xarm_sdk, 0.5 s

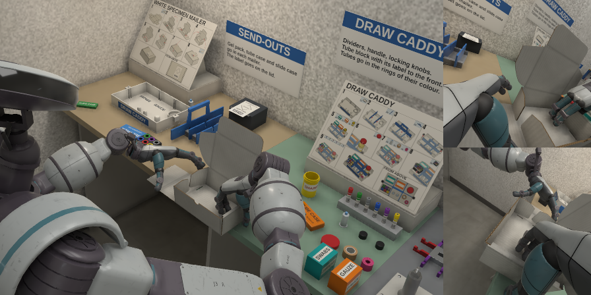R 744 -16 876, 0 -8 -100, 0 100 -8, 72, tips 21 11 153, 30 108 154, 6 98 155. L 729 215 894, -3 -86 -51, -100 5 -3, 119, tips 22 37 136, 30 -153 137, 5 -153 138. Base. Camera -224 -779 1963, 63 54 -56, 69 -72 7
right.set_servo_cartesian([743.6, -16.4, 875.9, -175.5, 0.0, 179.8])
right.set_gripper_position(515)
right.move_thumb(21.1, 11.0, 152.9)
right.move_index(30.2, 108.4, 153.8)
right.move_middle(5.7, 98.5, 154.5)
left.set_servo_cartesian([729.0, 214.6, 894.3, -177.1, -59.1, -95.2])
left.set_gripper_position(850)
left.move_thumb(21.8, 37.5, 136.4)
left.move_index(29.7, -153.2, 137.3)
left.move_middle(5.4, -153.3, 138.4)
base.move(0.0, 0.0, 0.0)

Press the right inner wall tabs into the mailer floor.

right.set_servo_cartesian([744.1, -20.3, 858.1, -172.4, 0.0, 179.5])
right.set_gripper_position(533)
right.move_thumb(21.1, 10.9, 152.9)
right.move_index(29.1, 107.3, 155.2)
right.move_middle(5.7, 104.8, 154.5)
left.set_servo_cartesian([734.9, 211.5, 891.2, -177.3, -59.6, -94.5])
left.set_gripper_position(848)
left.move_thumb(21.9, 37.4, 136.4)
left.move_index(29.6, -153.3, 137.2)
left.move_middle(5.5, -153.4, 138.3)
base.move(0.0, 0.1, 0.0)
